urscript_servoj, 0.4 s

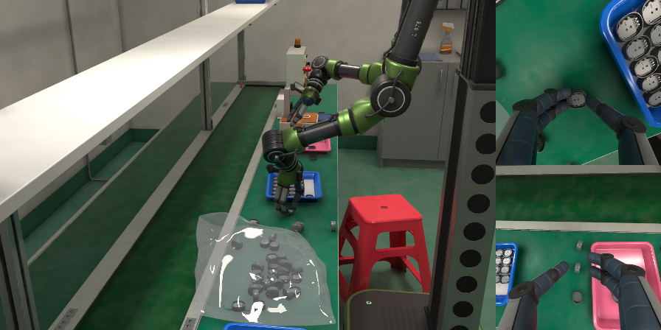R joints 38 -4 92 48 -99 36, 468 -352 152, 52 7 -85, 14 -99 0, 26, tips 0 -22 145, 12 21 147, -12 21 147. L joints -2 7 62 35 -92 51, 435 144 21, 1 -3 -100, -56 -83 2, 23, tips 0 20 145, 12 -19 146, -12 -21 146. Torso joints 776. Base. Camera 305 1668 749, 16 -92 -36, -99 -16 -2
servoj([0.6603, -0.0624, 1.6000, 0.8430, -1.7308, 0.6209]) # right
rq_move(203) # right
set_thumb([0.000, -0.022, 0.145]) # right
set_index([0.012, 0.021, 0.147]) # right
set_middle([-0.012, 0.021, 0.147]) # right
servoj([-0.0283, 0.1269, 1.0768, 0.6039, -1.6142, 0.8929]) # left
rq_move(209) # left
set_thumb([0.000, 0.020, 0.145]) # left
set_index([0.012, -0.019, 0.146]) # left
set_middle([-0.012, -0.021, 0.146]) # left
set_torso([0.776])
set_base([0.000, 0.000, 0.0000])

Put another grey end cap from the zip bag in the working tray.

rq_move(201) # right
set_index([0.012, 0.021, 0.146]) # right
set_middle([-0.012, 0.021, 0.146]) # right
servoj([-0.0297, 0.1062, 1.1349, 0.6045, -1.6375, 0.9111]) # left
rq_move(240) # left
set_thumb([0.000, 0.014, 0.144]) # left
set_index([0.012, -0.016, 0.146]) # left
set_middle([-0.012, -0.016, 0.145]) # left
set_base([0.000, 0.000, 0.0002])
